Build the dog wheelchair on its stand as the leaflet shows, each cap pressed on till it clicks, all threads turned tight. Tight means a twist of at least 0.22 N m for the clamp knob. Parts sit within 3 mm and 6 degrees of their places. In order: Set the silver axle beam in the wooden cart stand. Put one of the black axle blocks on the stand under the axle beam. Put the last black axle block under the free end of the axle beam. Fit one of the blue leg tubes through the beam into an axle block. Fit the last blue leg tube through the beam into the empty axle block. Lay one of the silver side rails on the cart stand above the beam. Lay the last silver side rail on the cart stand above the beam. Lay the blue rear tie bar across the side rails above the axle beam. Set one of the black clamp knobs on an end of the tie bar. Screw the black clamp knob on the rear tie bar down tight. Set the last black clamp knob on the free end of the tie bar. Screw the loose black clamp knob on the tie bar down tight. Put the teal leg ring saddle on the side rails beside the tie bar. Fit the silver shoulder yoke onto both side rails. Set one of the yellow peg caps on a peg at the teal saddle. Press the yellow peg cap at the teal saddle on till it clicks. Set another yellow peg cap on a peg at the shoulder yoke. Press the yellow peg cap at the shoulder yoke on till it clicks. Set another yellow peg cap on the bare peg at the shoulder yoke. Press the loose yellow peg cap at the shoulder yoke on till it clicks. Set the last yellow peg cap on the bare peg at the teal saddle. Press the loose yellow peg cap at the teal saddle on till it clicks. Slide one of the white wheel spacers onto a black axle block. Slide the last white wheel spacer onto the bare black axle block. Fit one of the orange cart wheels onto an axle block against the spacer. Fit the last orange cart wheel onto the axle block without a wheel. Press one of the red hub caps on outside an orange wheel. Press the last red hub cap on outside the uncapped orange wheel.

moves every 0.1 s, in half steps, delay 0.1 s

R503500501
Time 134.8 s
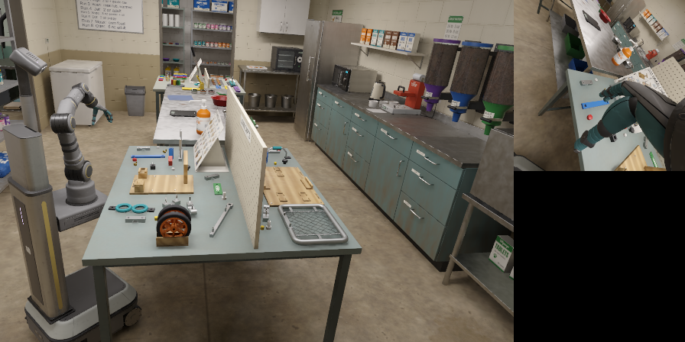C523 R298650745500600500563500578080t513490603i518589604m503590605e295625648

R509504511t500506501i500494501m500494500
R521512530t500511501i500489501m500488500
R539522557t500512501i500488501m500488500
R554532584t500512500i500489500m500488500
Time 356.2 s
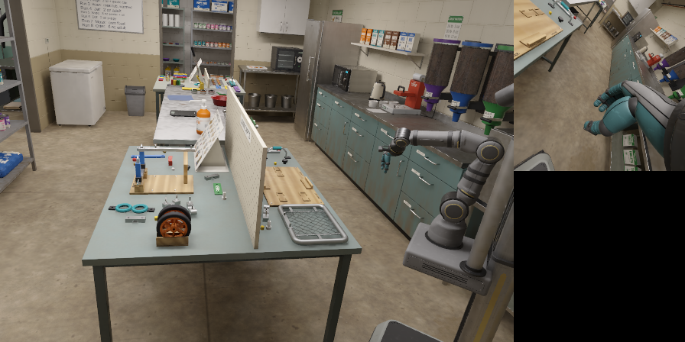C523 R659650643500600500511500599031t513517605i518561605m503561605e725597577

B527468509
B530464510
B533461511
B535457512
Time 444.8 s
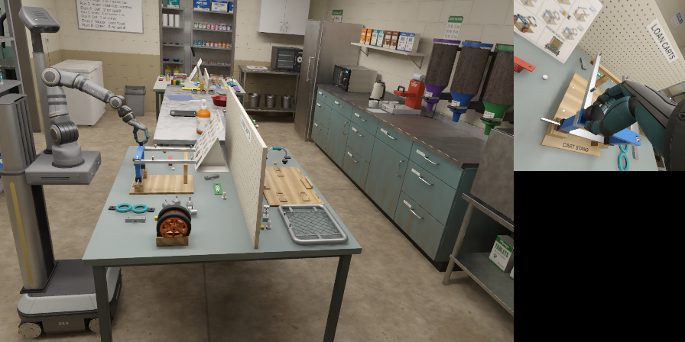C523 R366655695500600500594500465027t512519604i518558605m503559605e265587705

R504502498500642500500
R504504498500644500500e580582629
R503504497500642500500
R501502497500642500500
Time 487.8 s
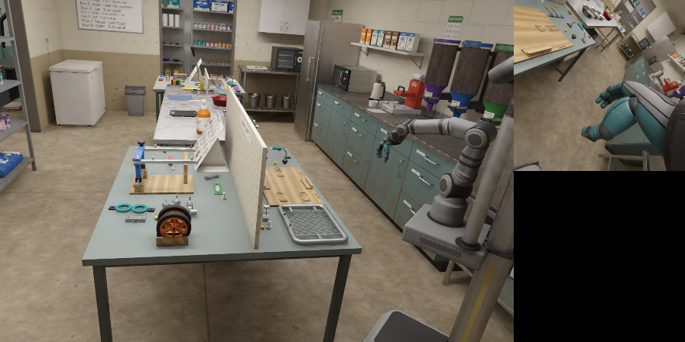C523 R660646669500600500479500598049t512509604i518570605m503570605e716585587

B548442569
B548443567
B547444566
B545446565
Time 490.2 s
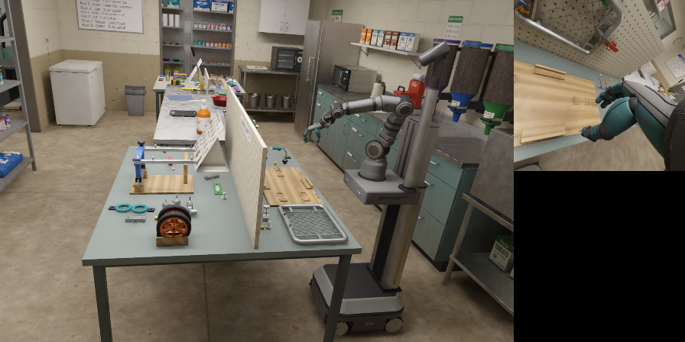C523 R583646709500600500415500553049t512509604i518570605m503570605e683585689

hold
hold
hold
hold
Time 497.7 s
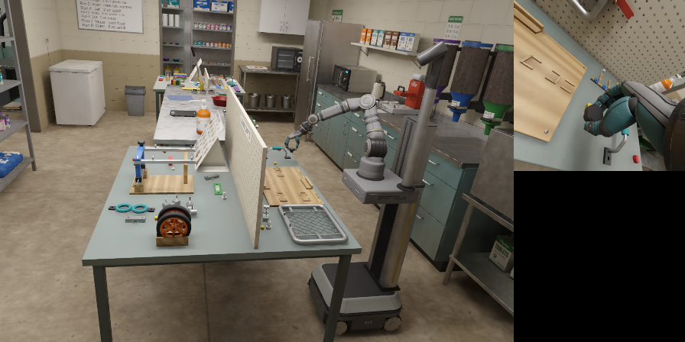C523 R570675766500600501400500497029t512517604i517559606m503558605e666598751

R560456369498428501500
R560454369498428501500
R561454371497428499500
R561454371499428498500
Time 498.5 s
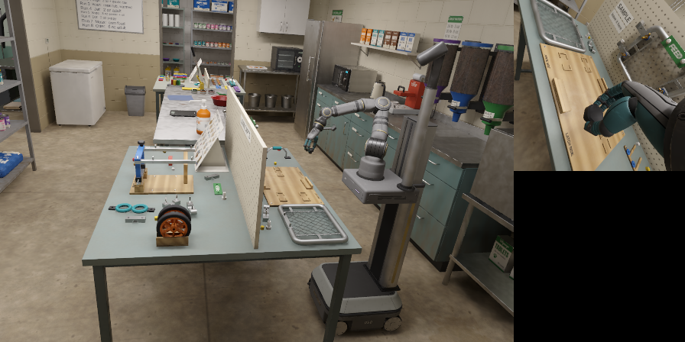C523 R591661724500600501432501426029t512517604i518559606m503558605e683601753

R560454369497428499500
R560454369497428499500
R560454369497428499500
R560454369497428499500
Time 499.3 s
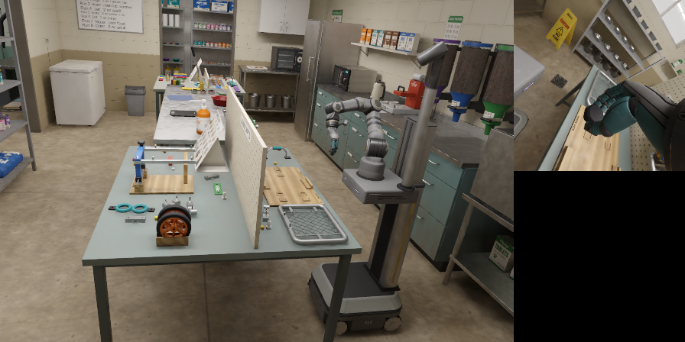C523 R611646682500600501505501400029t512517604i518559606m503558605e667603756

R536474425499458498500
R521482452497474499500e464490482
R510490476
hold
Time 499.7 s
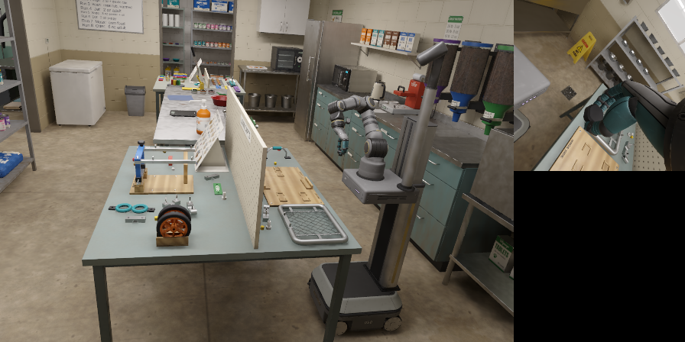C523 R616642672500600500524500403029t512517604i518559606m503558605e660601753

hold
hold
hold
B499503498
B497508495
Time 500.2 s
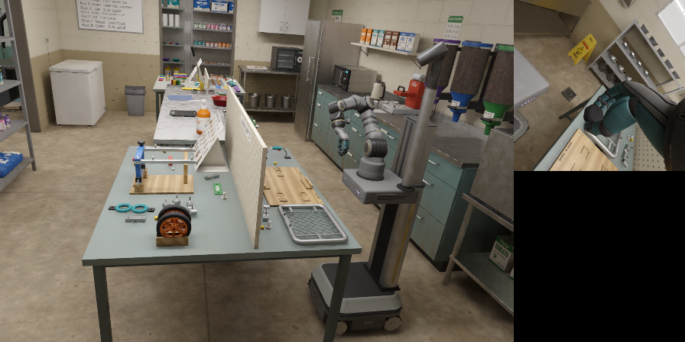C523 R616642672500600500524500403029t512517604i518559606m503558605e660601753

B495514492
R501500497 B494520489
B492526485
B490531481
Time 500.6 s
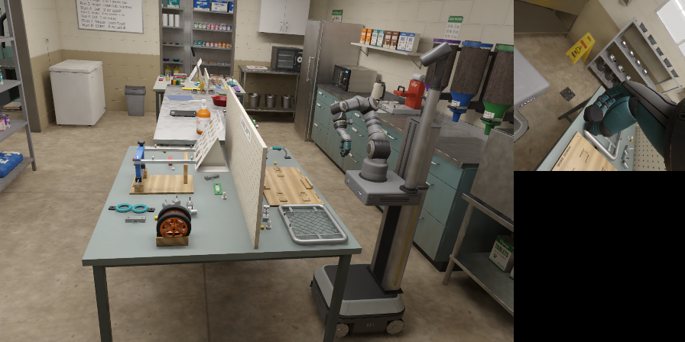C523 R618642668500600500522500402029t512517604i518559606m503558605e663601749

B488536478
B487541475
B486547472
B485551469
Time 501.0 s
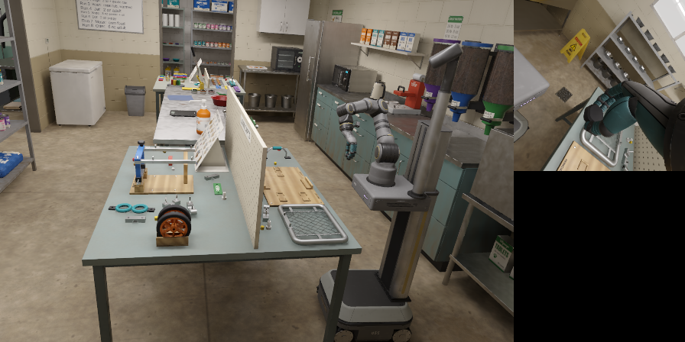C523 R623642656500600500514500401029t512517604i518559606m503558605e675601732

B484555467
B482559465
R499500498500498500500 B481563463
B480566461
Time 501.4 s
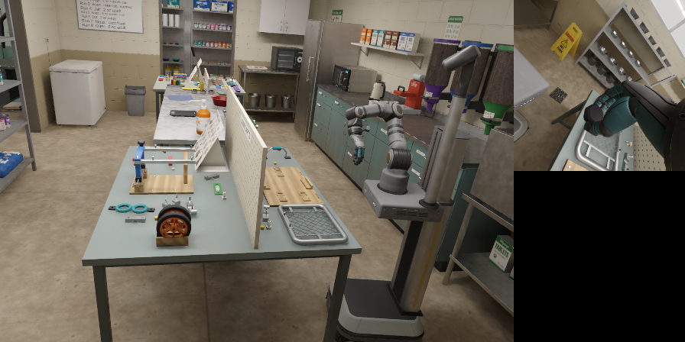C523 R629642639500600500504500400029t512517604i518559606m503558605e688601710

B480568459
B480570458
B479572457
B479573457
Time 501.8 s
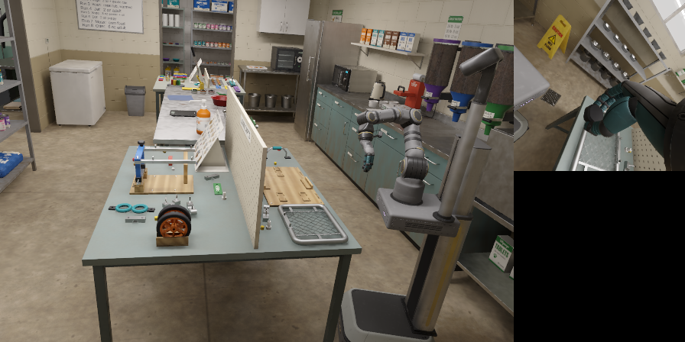C523 R633642619500600500493500400029t512517604i518559606m503558605e701601682

B479573456
B479574456
B478574456
B478573457
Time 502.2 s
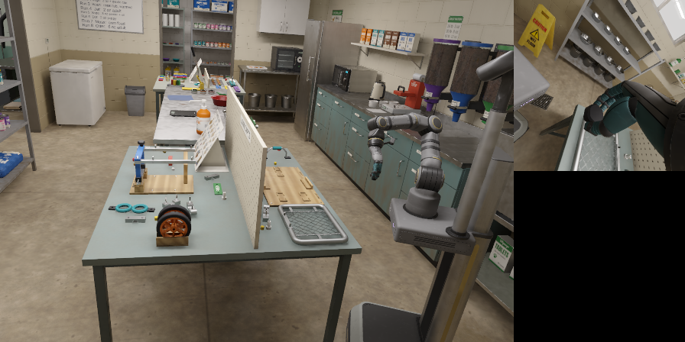C523 R635642600500600500482500402029t512517604i518559606m503558605e708601659

B479571458
B480569458
B481567459
B481565461
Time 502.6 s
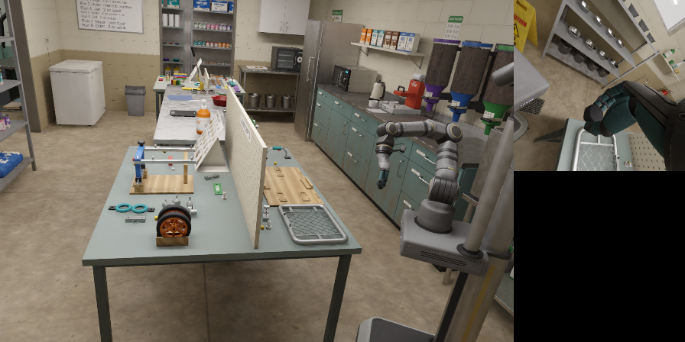C523 R635642576500600500468500405029t512517604i518559606m503558605e716601621

B481562464
B482558466
B484554468
B485549470
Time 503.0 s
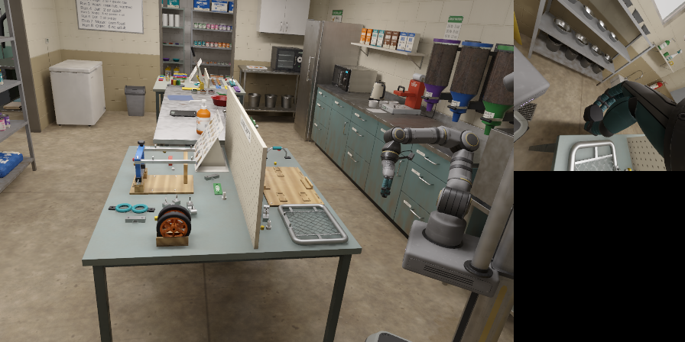C523 R632642558500600500459500409029t512517604i518559606m503558605e717601595

B486545473
B488540476
B489535480
B489531484
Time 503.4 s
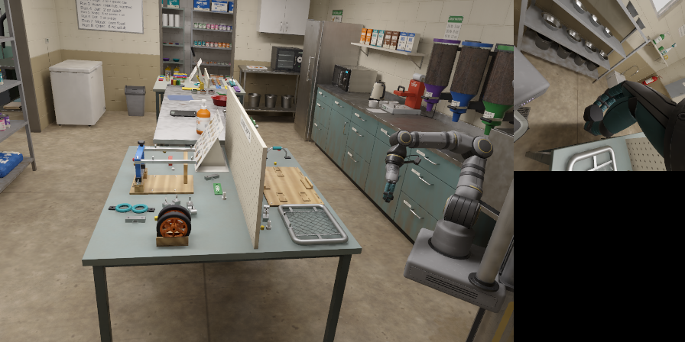C523 R632641548499600499452499412029t512517604i518559606m503558605e715601577

Rt500512497i499492498m501497499 B491525487
B494519489
R491504504 B497512492
B499506495
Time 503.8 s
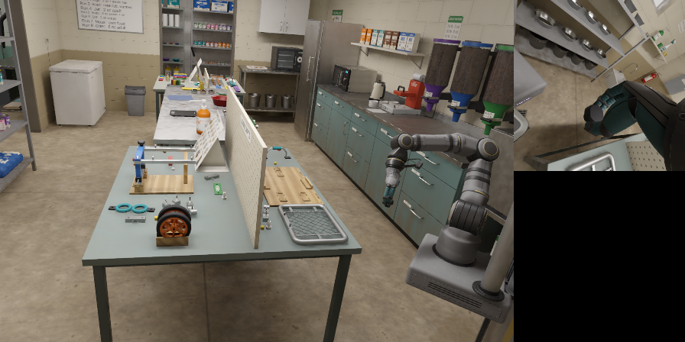C523 R628642541500600500449500414029t512517604i517559606m504559605e712599568

hold
B501503497
B502508496
B504513494
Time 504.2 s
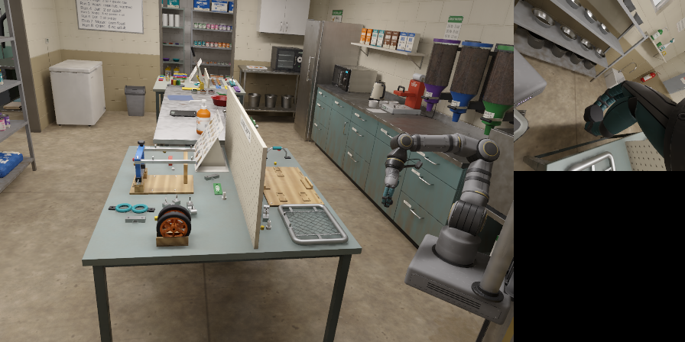C523 R628642541500600500449500414029t512517604i517559605m504559605e712599567

B504518492
B505523490
B505527488
B507530487
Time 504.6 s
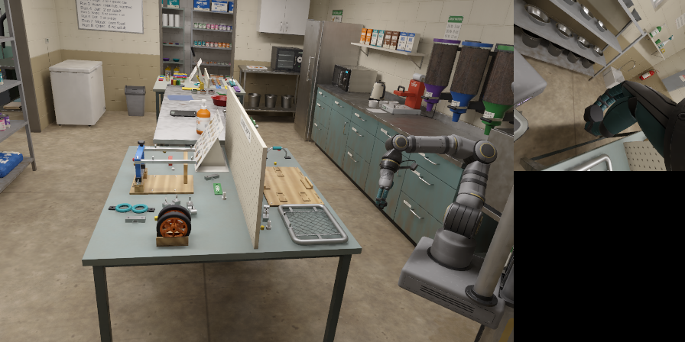C523 R620642537500600500447500415029t512517604i517559605m504559605e708600562

B508535485
B509539483
B510543481
B511547479
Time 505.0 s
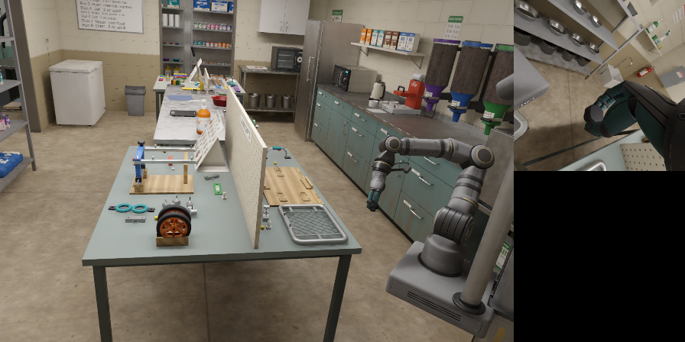C523 R609642530500600500442500418029t512517604i517559605m504559605e699601549

B512551478
B513554476
B514556475
Rt502512498 B514559474
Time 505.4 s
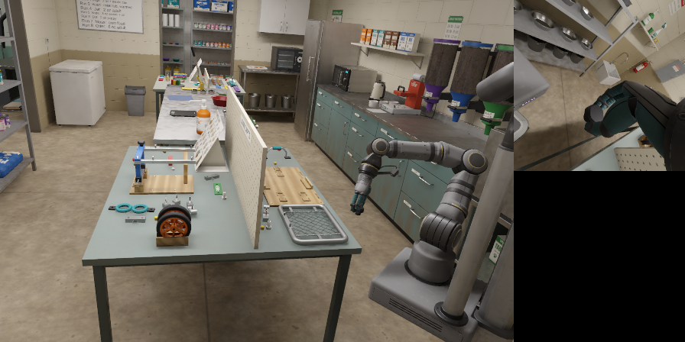C523 R592642521500600500437500422029t512517604i517559605m504559605e684601534

B515562472
B516565471
B516568470
B516570470
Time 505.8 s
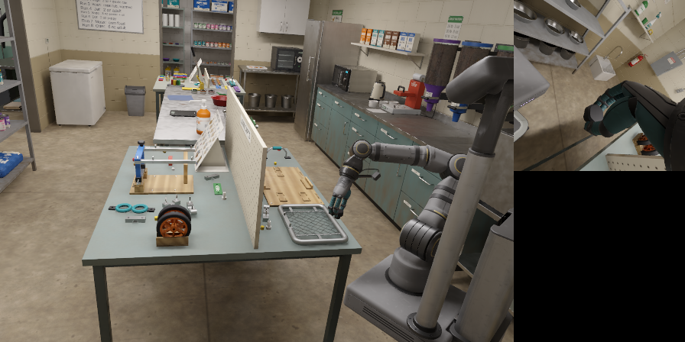C523 R574642514500600500431500427029t513517604i517559605m504559605e669601522

B518572469
B519572468
B519573467
B518575467
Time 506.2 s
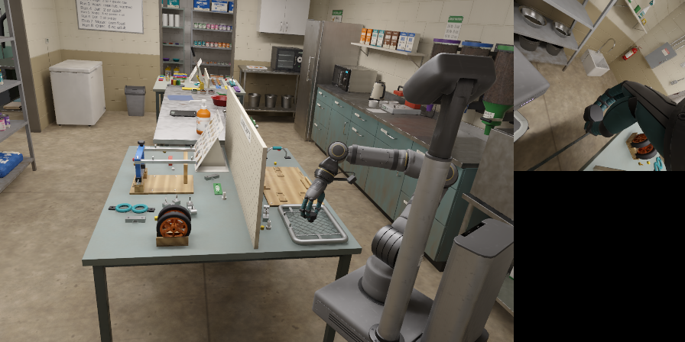C523 R548642505500600500424500435029t513517604i517559606m504559605e640601502

B518576466
B518576466
B519576466
B519576466
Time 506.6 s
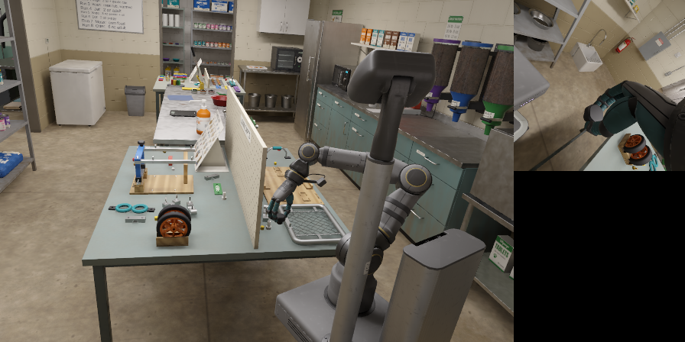C523 R525642500500600500419500442029t513517604i517559605m504559605e620601491

B519576466
B518575467
B518575467
B518574467
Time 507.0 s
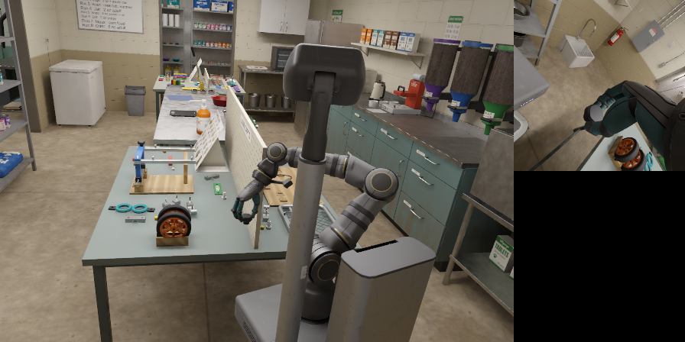C523 R496642497500600500413500451029t513517604i517559605m504559605e585601476

B518572468
B517570469
B517568470
B516567470
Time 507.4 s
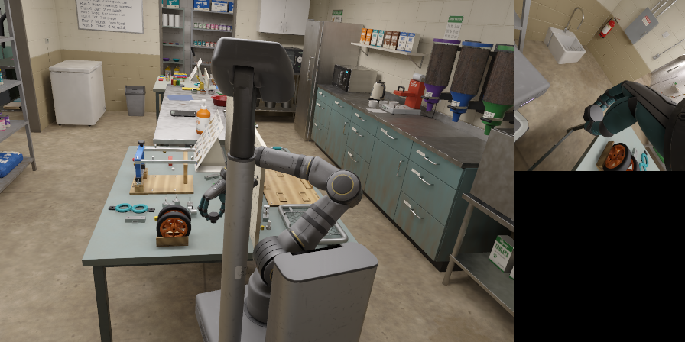C523 R471642496500600500409500459029t513517604i517559606m504559605e558601467

B516564471
B515562473
B514559474
B513556475
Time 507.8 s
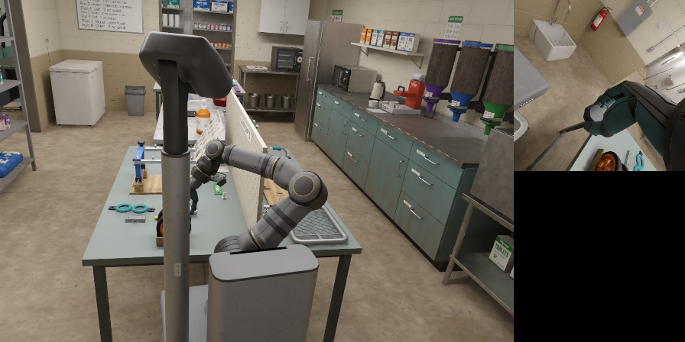C523 R449642498500600500406500467029t513517604i517559605m504559605e534601462

B512552477
B512549479
B511545480
B510542481
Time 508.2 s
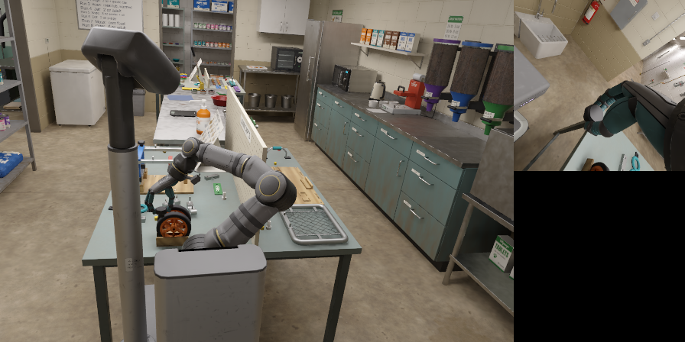C523 R432642501500600500404500473029t513517604i517559605m504559605e515601459

B508538483
B508534485
B507529487
B506525489
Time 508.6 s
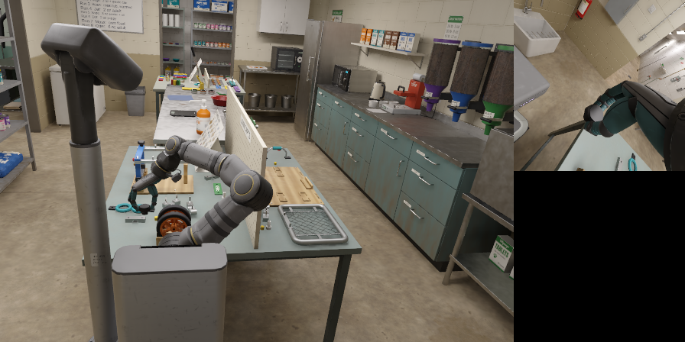C523 R420642503500600500403500477029t513517604i517559606m504559605e501601458

B504521491
B503517492
B503512494
B502508497
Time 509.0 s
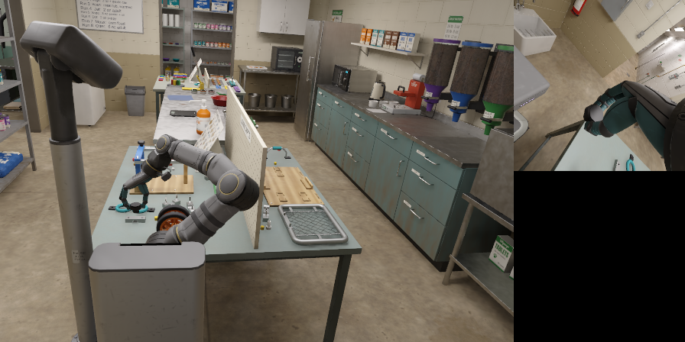C523 R414642504500600500402500479029t513517604i517559606m504559605e494601457

hold
B499504497
B499508493
B498515488
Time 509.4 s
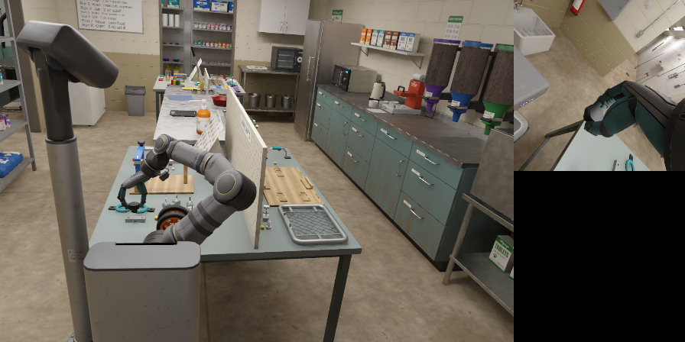C523 R413642504500600500402500480029t513517604i517559605m504559605e492601456

B497522483
B495528478
B495534473
B494540468
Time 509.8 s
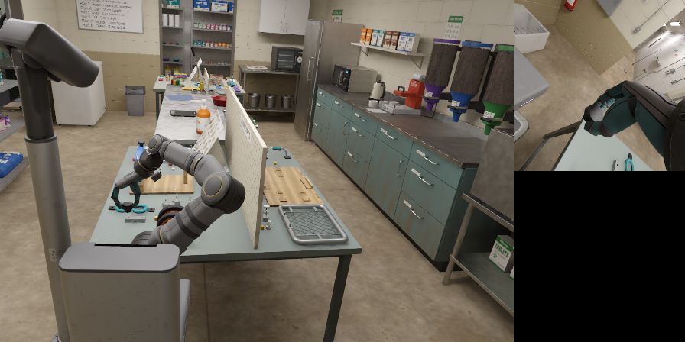C523 R407642504500600500401500486029t513517604i517559605m504559605e482601451

B494546464
B494551460
B493555456
B493559452
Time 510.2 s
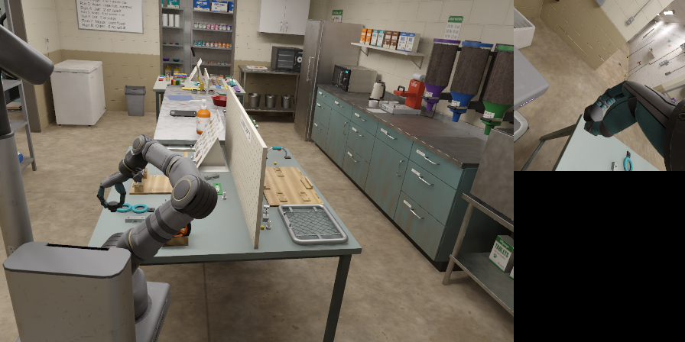C523 R395642503500600500400500498029t513517604i517559605m504559605e464601442

B492563449
B492567447
B492570445
B492572443
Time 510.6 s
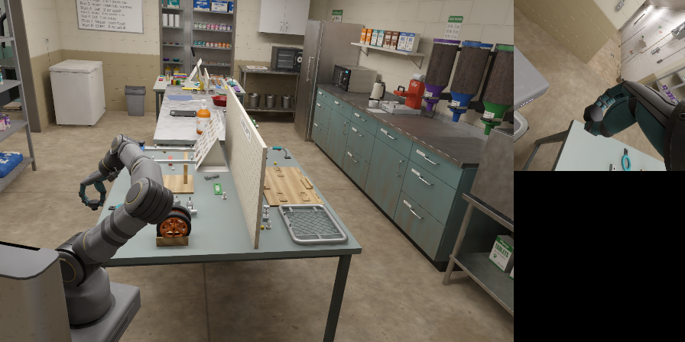C523 R379642505500600500401500513029t513517604i517559605m504559605e438601434

B492574441
B491575440
B491576440
B492576440
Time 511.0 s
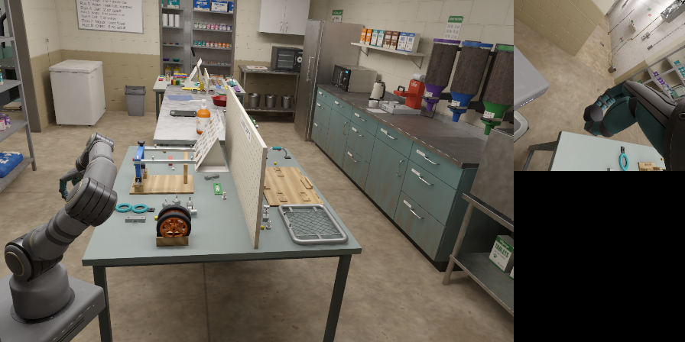C523 R361642510500600500405500530029t513517604i517559605m504559605e407601430

B492576440
B492575440
B492573442
B492570444
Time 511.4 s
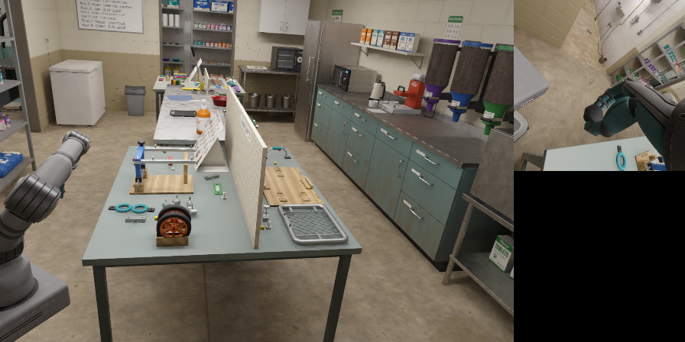C523 R345642518500600500411500546029t513517604i517559605m504559605e376601431

B492568446
B492565448
B492561451
B493557455
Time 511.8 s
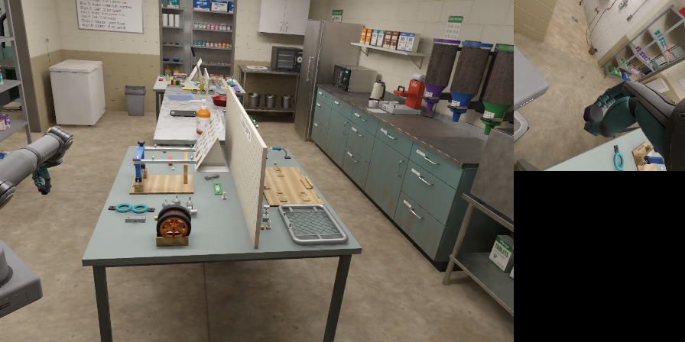C523 R331642527500600500419500559029t513517604i517559606m504559605e350601436

B494552458
B494547462
B494542466
B495537471
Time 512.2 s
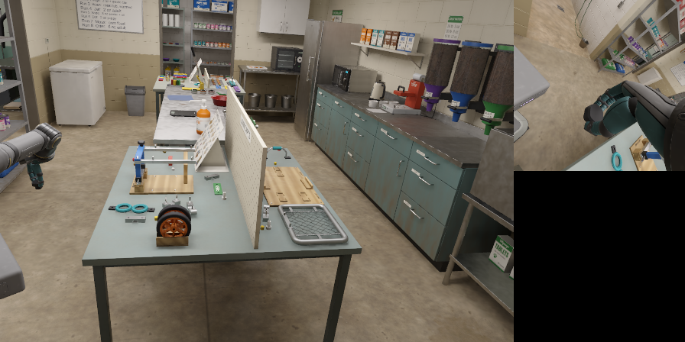C523 R323642535500600500426500568029t513517604i517559605m504559605e331601443

B496531476
B496524481
B497517486
B498511491
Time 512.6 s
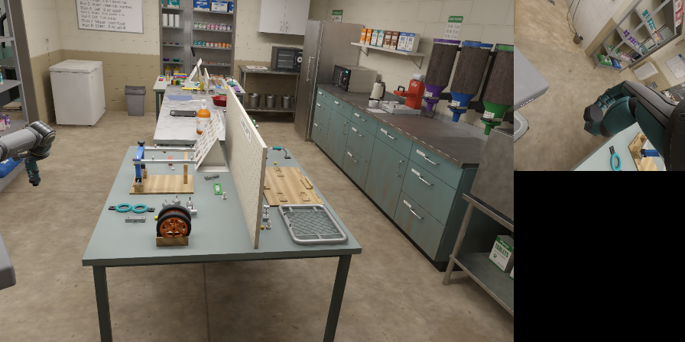C523 R319642540500600500431500572029t513517604i517559605m504559605e321601447

Rt500512498i500492498
hold
hold
hold
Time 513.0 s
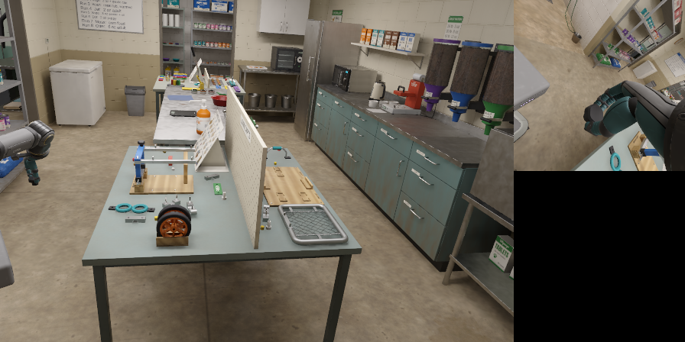C523 R319642540500600500431500572029t512517604i518559605m504559605e320601448

hold
hold
B501503498
B504510494
B508518490
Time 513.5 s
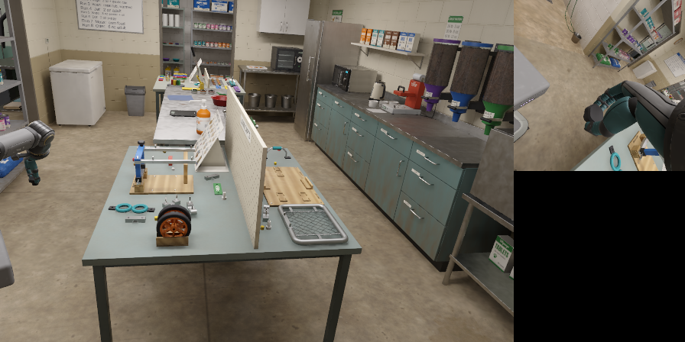C523 R319642540500600500431500573029t512517604i518559605m504559605e320601448

B512525485
B515532481
B518539477
B521545473
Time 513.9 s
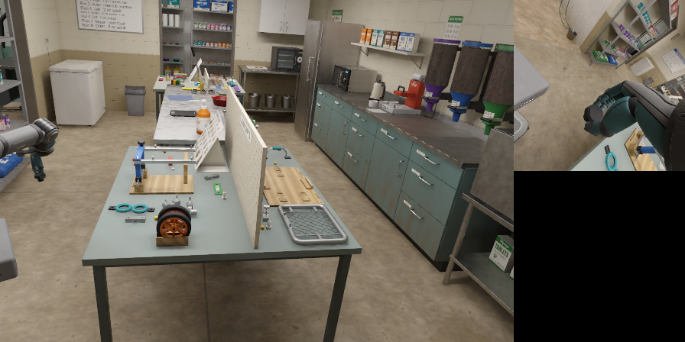C523 R319642550500600500435500576029t512517604i518559605m504559605e316601457

B523550470
B526555467
B528559465
Rt502512497m499497499 B530562463
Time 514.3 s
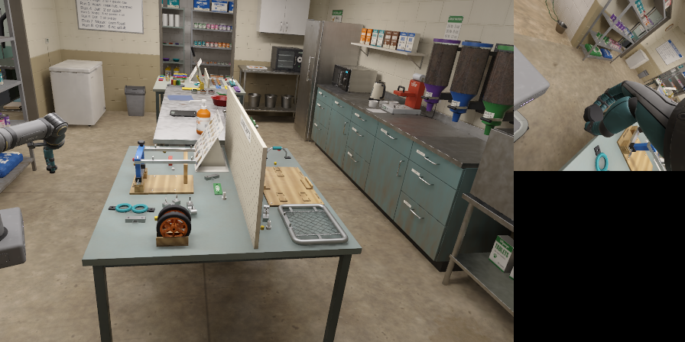C523 R320642569500600500442500581029t512517604i518559605m504559605e310601475

B531565461
B532566460
B532567460
B531566460
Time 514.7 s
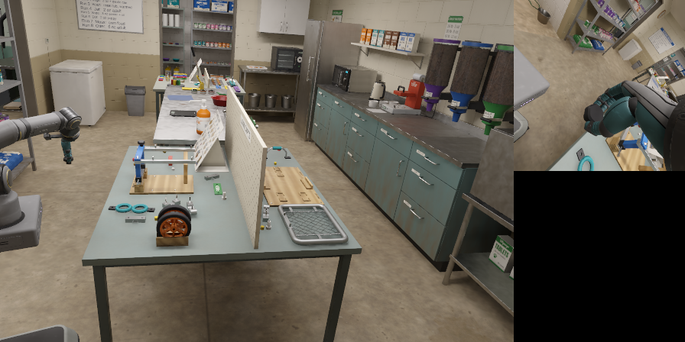C523 R326642597500600500453500588028t513518604i518559605m503559605e303601507

B531565461
B530563462
B529561464
B527557466
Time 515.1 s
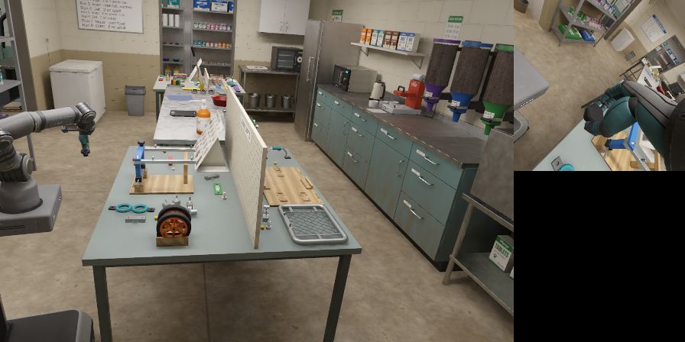C523 R332642617500600500462500592028t513518604i518559605m503559605e301601527

B525552468
B522547471
B519541475
B516535480
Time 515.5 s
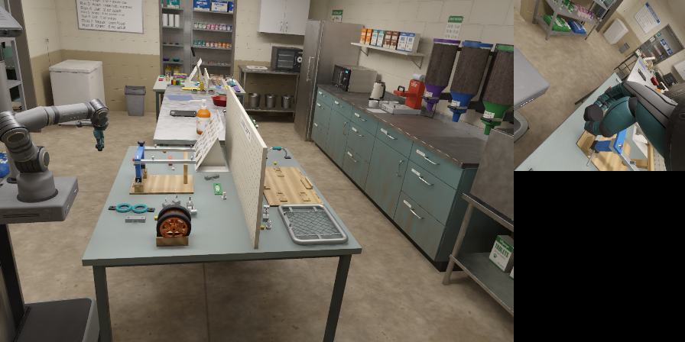C523 R341642636500600500471500596028t513518604i518559605m503559605e300601553

B513528484
B509520488
B505513492
hold
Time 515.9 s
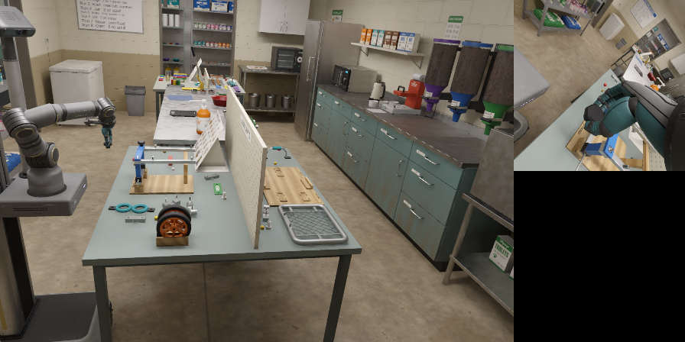C523 R344642643500600500475500597028t513518604i518559605m503559605e301601562

hold
hold
hold
hold
